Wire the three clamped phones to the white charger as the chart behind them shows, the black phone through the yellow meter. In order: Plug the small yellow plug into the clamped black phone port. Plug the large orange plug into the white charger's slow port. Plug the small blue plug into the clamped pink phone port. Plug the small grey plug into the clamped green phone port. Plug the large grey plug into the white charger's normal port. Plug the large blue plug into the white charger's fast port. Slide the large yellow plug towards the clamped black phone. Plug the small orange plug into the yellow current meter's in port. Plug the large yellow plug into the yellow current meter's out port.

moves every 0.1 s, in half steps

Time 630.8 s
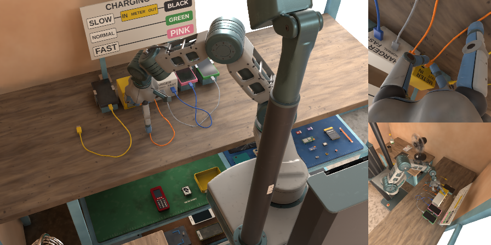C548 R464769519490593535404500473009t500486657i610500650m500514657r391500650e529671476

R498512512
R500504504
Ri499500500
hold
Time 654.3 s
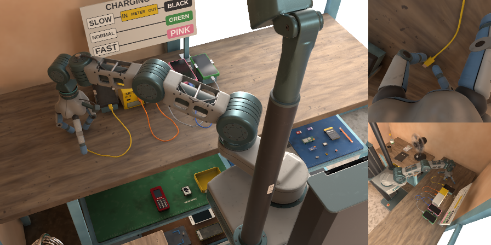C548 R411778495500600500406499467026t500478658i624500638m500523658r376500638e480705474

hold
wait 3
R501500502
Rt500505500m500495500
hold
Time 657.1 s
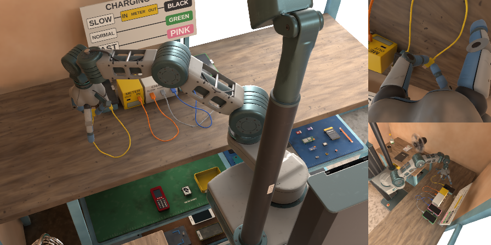C548 R427760500499598520400500496011t500485657i613500647m500516657r388500648e495684469

R569464539521544498500
R563474546522546496500
R559480550520546492500
R552490555517538493500
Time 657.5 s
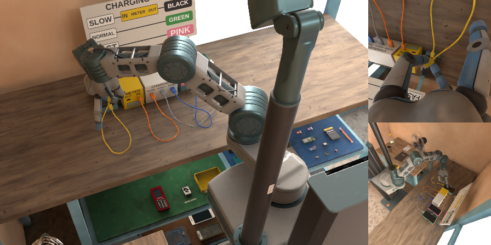C548 R441753510509594533404499527011t500485657i612500647m500516657r388500648e497679467

R544504558513524495500
R534512553507514497500
R521514541
R512510525
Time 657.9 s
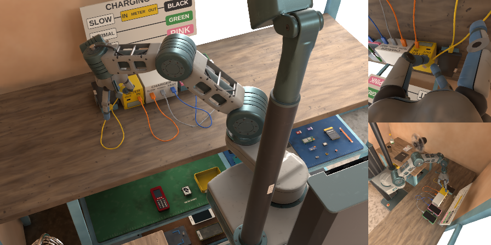C548 R448755521515592536408499539011t500485657i612500647m500516657r388500648e497680470

R507504512
hold
hold
hold
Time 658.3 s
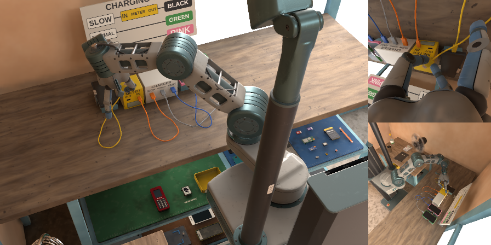C548 R449756522515592536408499539011t500485657i612500647m500516657r388500648e497680471

hold
R499502498501500497500
R499506498
R499508498
R503508501
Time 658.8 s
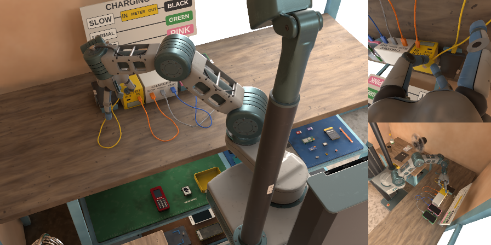C548 R448756522516592537408500539011t500485657i612500647m500516657r388500648e496681471

R503506501
R500508500i501500500r499500499
R500508500t500502499
R499508498
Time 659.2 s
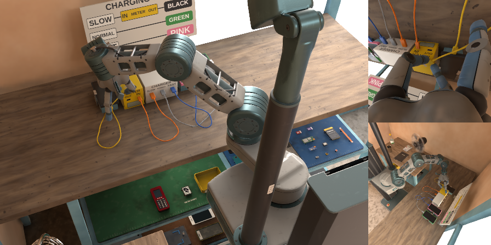C548 R449758522516592537408500539012t500485657i613500647m500516657r388500648e496681471

R499508498
R499508498
hold
R499506498
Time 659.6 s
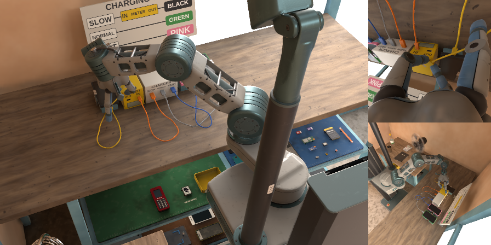C548 R449758522516591537408500539012t500485657i613500647m500516657r387500647e496681471

hold
hold
hold
R497492488500492500500t500503499
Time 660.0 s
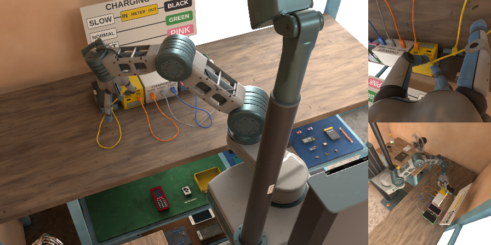C548 R449759522516591537408500539012t500485657i613500647m500516657r387500647e496682471

R494486474497484499500t500504499i499500501m500494498r501500501e515490490
R494484457497470499500i498500501m500494497r502500501e531482486
R499492453497460499500t500504498r502500502
R509500462497454499500r502500501
